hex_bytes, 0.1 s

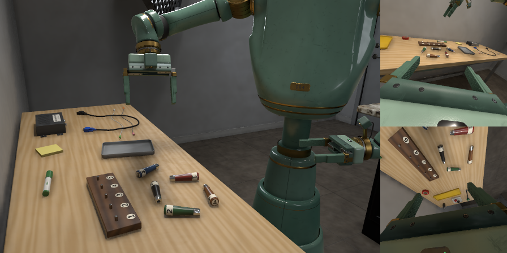R -100 187 788, 8 88 -46, 97 2 23, 110. L 347 325 792, -100 7 1, 2 3 100, 110. Camera 1314, 1 31 95, 100 -2 0

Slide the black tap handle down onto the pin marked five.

83B80887680080080000077B80680B800800800000
